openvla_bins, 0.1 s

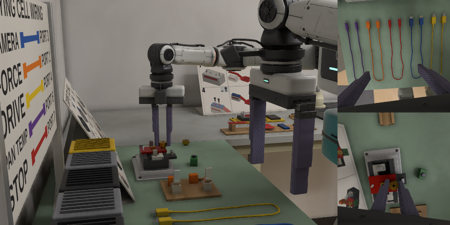R -17 86 1182, 2 98 21, 100 0 -10, 24. L 180 96 663, 1 98 22, -24 -21 95, 128. Base. Camera 420, -2 -98 -21

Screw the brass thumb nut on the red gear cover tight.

128 128 128 128 137 130 77 128 128 128 128 128 128 255 128 128 128
